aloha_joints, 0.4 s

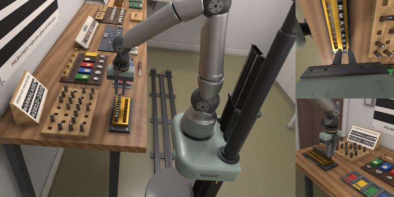R joints 21 4 9 126 -1 50 -100, 394 -76 66, 0 0 -100, 100 -1 0, 19. Torso joints 418. Base. Camera 351 772 687, -8 -79 -60, -99 1 11
[0.363, 0.072, 0.158, 2.208, -0.019, 0.866, -1.754, 0.17, 0.418, 0.000, 0.000, 0.000]

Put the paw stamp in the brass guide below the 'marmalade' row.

[0.345, 0.081, 0.149, 2.137, -0.018, 0.927, -1.496, 0.21, 0.418, 0.000, 0.000, 0.000]
